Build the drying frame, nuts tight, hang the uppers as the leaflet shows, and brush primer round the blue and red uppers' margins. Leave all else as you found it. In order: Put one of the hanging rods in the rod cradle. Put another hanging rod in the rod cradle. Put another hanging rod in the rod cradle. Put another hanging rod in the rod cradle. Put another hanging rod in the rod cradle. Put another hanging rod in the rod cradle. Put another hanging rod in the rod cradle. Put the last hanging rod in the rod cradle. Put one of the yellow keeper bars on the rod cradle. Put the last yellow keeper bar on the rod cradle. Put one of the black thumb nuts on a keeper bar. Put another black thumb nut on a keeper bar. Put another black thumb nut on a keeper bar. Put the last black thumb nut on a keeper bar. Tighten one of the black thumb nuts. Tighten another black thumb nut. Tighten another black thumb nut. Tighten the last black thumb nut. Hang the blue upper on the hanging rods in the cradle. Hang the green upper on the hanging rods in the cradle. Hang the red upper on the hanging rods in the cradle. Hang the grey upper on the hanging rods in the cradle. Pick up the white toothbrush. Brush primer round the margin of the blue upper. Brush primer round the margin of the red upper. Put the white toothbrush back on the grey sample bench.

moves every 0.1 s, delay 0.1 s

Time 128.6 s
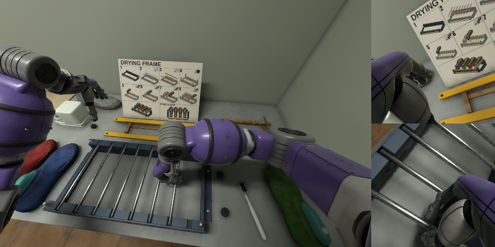C548 R493623296546589493412547511016t515530624i524563625m507560624r490542558e565576298 L424582346500600500512500401096t515512623i521394624m504394625r488393622e403576265 E493549

Rm499509501r500499505
R498502500500500499500r500499504
R498495500m500509502
R498482501m500510502
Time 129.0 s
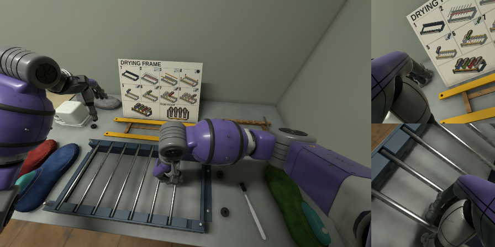C548 R493623295546589493412546511019t515529624i524565626m506562624r490541565e566576298 L424582346500600500512500401096t515512623i521394624m504394625r488393622e403576265 E493549

R502472506m500503501r500500501
R513471516499502500500m500496500
R525478528498504500500m500494500
R532490537498505501500
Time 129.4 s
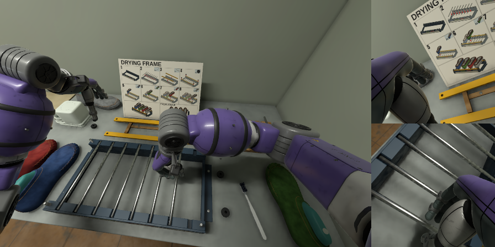C548 R495613299546589493412546512023t515529624i524565626m506569626r490540566e567572301 L424582346500600500512500401096t515512623i521394624m504394625r488393622e404576265 E493549

R535499543498506501500
R536502544498507501500
R537501544498506501500
R537501543498506501500
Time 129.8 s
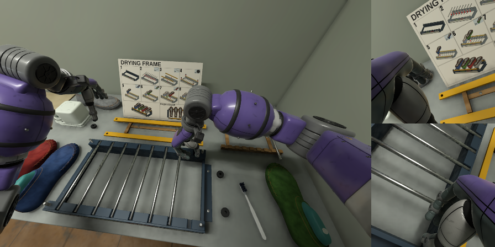C548 R509611315543589486413545518020t515529624i524565626m506565626r490540566e580567299 L424582346500600500512500401096t515512623i521394624m504394625r488393622e403576264 E493549

R537501544498506502500
R538502543498506502500
R540503541499505501500
R542504536500503501500
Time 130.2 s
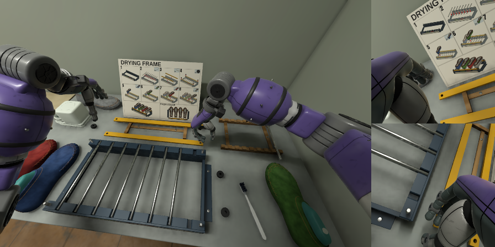C548 R525612334539589479413544524020t515529624i524565626m506565626r490540566e587563297 L424582346500600500512500401096t515512623i521394624m504394625r488393622e403576264 E493549

R547504531e514490495
R550506524501500501500
R552507518502498501500
R553509511502496501500
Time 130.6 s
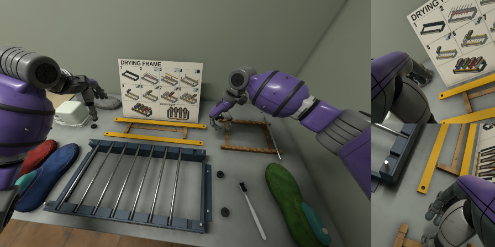C548 R545614347537590478413542527020t515529624i524565626m506565626r490540566e592560295 L424582346500600500512500401096t515512623i521394624m504394625r488393622e403576264 E493549

R555509506503495501500
R556510502503494501500
R555510501503493501500
R554510501503493501500
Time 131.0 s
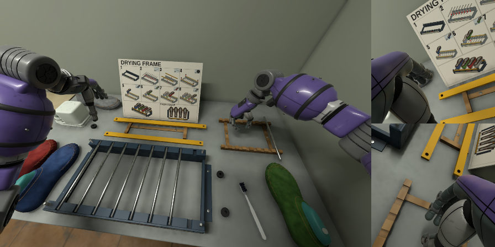C548 R568618350537592484411539522020t515529624i524565626m506565626r490540566e601558289 L424582346500600500512500401096t515512623i521394624m504394625r488393622e403576264 E493549

R554510501503494501500
R554510501503494501500
R551509500503493501500e507495495
R544508500503494501500
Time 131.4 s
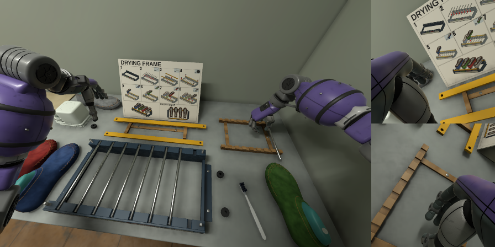C548 R592622351536593491408537515020t515529624i524565626m506565626r490540566e606557284 L424582346500600500512500401096t515512623i521394624m504394625r488393622e403576265 E493549

R532505501502496500500
R515503500
hold
hold
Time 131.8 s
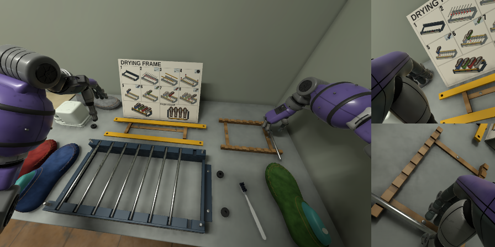C548 R606625351535593496407536510020t515529624i524565626m506565626r490540566e607556283 L424582346500600500512500401096t515512623i521394624m504394625r488393622e403576265 E493549

R499511500
R499521500
R499522500
R500515500501500500500
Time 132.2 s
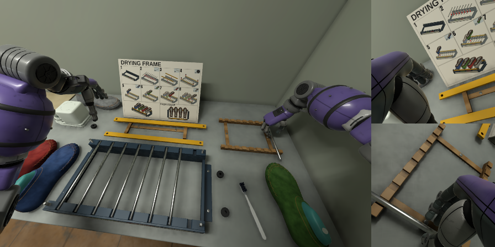C548 R606629351536593496407536510020t515529624i524565626m506565626r490540566e605558284 L424582346500600500512500401096t515512623i521394624m504394625r488393622e403576265 E493549

R500508500
hold
hold
hold
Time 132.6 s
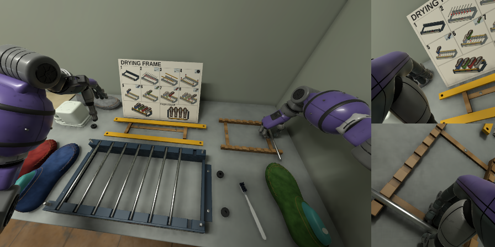C548 R606633351535593496407536511020t515529624i524564625m506565626r490540566e604560284 L424582346500600500512500401096t515512623i521394624m504394625r488393622e403576265 E493549

Rt500503501i500495500m500494500
hold
Rt500504501i500495500m500494500
Rt500506500i500494500m500494500
Rt500506500i500493500m500494500
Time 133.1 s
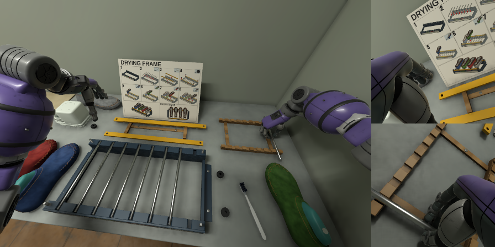C548 R606633351536593496407536511012t515532625i524560626m506558626r490540566e604560284 L424582346500600500512500401096t515512623i521394624m504394625r488393622e403576265 E493549

Rt500507499i500493499m500494499
Rt500501499i500494499m500499499
Rt500508497i499497498m500496497r500500499
Rt501514495i498495498m500494497r500500497
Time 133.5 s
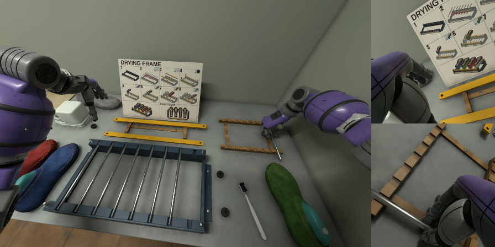C548 R606633351536593496407536511007t515533625i525555626m506556626r490540566e604560284 L424582346500600500512500401096t515512623i521394624m504394625r488393622e403576264 E493549

Rt501519494i498493497m500492496
Rt501517494r500500497
Rt501516495r500500497
R499492500i498492497r500500497
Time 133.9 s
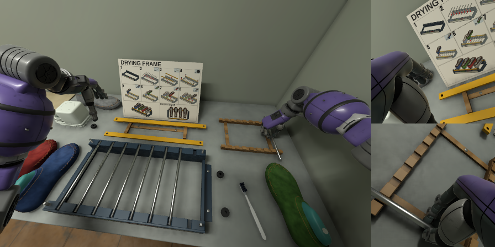C548 R606633351536593496407536511005t516536624i524556626m507556626r490540563e604560284 L424582346500600500512500401096t515512623i521394624m504394625r488393622e403576264 E493549

R497477500r500500497
R487470498499500499500
R469472495497498499500r500501497
R454479493496497499500
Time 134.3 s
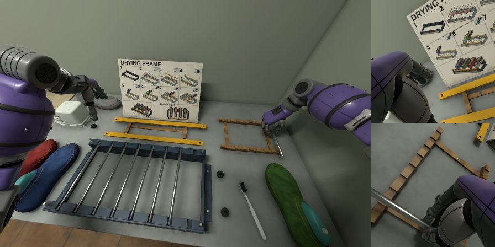C548 R602624350536593496408537510005t515536625i524556626m507556626r490540559e607557283 L424582346500600500512500401096t515512623i521394624m504394625r488393622e403576265 E493549

R447483493495497498500e496497506
R445487492495498498500r500501498e492498510
R444488491495497499500
R444488491495497499500
